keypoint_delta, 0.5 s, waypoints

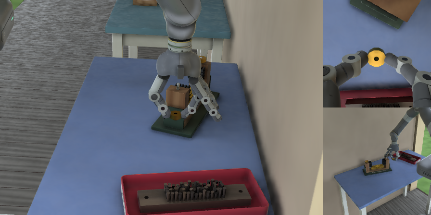R 63 624 1193, 0 100 0, 100 0 5, 25, tips 0 -26 175, 30 108 170, 0 22 178, -30 107 171. Camera 729, 2 46 89, 100 -4 0

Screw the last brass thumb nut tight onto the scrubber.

R501451517525500480474500522t500513496i500495503m500480492r500501499
